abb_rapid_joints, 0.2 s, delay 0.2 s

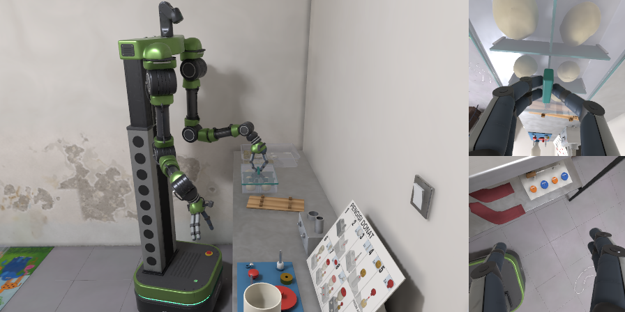R joints 55 -17 109 32 -99 38, 321 -439 802, 32 -28 -91, -16 -96 24, 126, tips 0 -75 146, 12 74 147, -12 74 147. L joints -9 -10 116 3 -63 -153, 470 110 886, 5 -35 -94, 98 20 -2, 10, tips 0 15 144, 12 -12 146, -12 -12 147. Torso joints 672. Base. Camera 764 -1733 1672, -21 91 -36, 97 22 -1
T_ROB_R: MoveAbsJ [54.8,-16.6,109.2,31.6,-99.4,38.4], vmax, fine, tool0;
T_ROB_R: g_MoveTo 126.1;
T_ROB_R: Set_thumb [0.0,-74.9,145.6];
T_ROB_R: Set_index [11.5,73.7,146.7];
T_ROB_R: Set_middle [-11.5,73.7,146.7];
T_ROB_L: MoveAbsJ [-8.5,-10.0,116.0,2.7,-62.9,-152.6], vmax, fine, tool0;
T_ROB_L: g_MoveTo 9.5;
T_ROB_L: Set_thumb [0.0,14.6,144.4];
T_ROB_L: Set_index [11.5,-12.2,146.2];
T_ROB_L: Set_middle [-11.5,-11.9,146.8];
Set_torso [672.3];
Set_base [0.0,0.0,0.0];

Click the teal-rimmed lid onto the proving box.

T_ROB_R: Set_index [11.5,73.6,146.8];
T_ROB_R: Set_middle [-11.5,73.6,146.8];
T_ROB_L: MoveAbsJ [-8.5,-10.1,115.9,2.8,-62.6,-152.7], vmax, fine, tool0;
T_ROB_L: g_MoveTo 33.4;
T_ROB_L: Set_thumb [0.0,27.9,145.1];
T_ROB_L: Set_index [11.5,-27.5,146.2];
T_ROB_L: Set_middle [-11.5,-27.0,146.4];
Set_base [0.1,-0.1,0.0];
